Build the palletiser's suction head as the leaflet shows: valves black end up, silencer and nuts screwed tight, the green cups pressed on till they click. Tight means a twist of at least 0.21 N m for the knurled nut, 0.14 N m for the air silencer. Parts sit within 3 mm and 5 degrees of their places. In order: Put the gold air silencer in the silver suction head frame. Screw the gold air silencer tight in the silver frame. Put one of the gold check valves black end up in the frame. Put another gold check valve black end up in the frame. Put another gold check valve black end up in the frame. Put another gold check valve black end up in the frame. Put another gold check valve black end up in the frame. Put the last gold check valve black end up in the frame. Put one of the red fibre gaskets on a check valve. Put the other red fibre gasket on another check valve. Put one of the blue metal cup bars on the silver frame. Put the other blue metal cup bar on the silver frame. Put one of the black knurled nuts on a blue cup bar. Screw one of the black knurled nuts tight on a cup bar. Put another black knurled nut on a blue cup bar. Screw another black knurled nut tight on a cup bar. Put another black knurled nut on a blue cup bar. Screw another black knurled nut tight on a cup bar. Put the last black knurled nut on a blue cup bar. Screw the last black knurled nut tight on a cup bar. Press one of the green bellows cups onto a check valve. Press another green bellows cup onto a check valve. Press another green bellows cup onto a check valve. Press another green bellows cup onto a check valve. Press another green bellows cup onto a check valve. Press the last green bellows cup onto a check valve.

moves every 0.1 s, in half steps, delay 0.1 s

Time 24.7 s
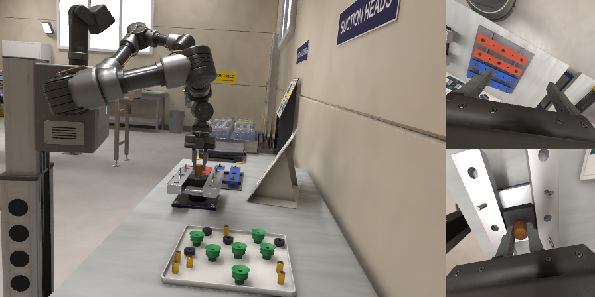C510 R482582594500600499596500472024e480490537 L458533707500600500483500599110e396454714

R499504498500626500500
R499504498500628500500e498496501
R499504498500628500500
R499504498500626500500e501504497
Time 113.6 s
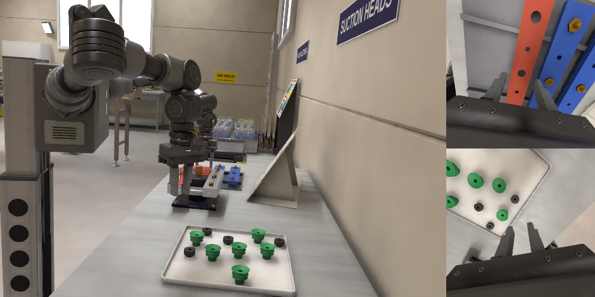C510 R476572487500600500427500432027e438488443 L483599684500600500600500492055e437501713

hold
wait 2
L499498498
hold
hold
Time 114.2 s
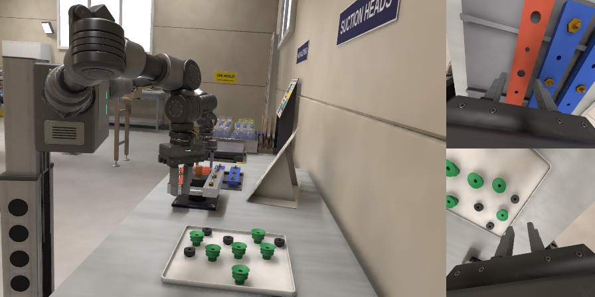C510 R476572487500600500427500432027e438488443 L483599684501600500600500492055e437500713

hold
L503510501
L503522501
L503534501
L503538501
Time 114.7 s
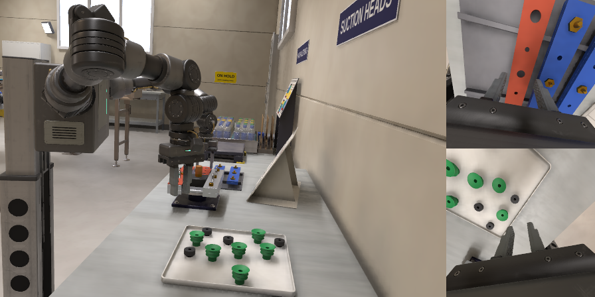C510 R476572487500600500427500432027e438488443 L483602684500600500600500492055e438503712

L500532500
L500522500
L500510500500500500500
hold
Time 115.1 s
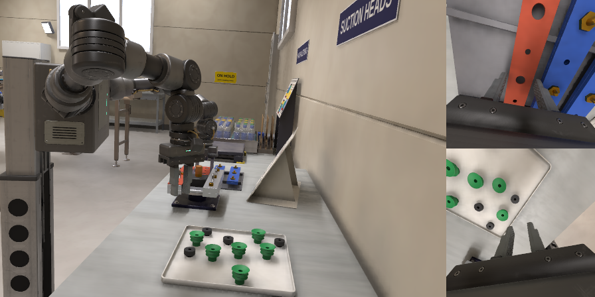C510 R476572487500600500427500432027e438488443 L483608684500600500600500492055e439507712

hold
L500500500500500500460
L500500500500500500460
L500500500500500500460
L500500500500500500460
